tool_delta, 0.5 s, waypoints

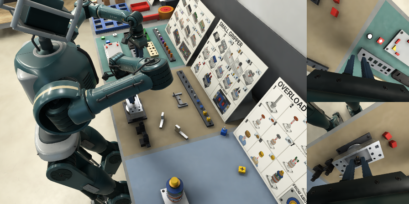R -159 855 922, 13 99 1, -3 0 100, 20. L -130 827 1213, 0 100 1, -58 -1 82, 20. Base. Camera 938, -5 69 72, 100 7 0

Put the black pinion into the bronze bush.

R498499505501499499481 L500500500
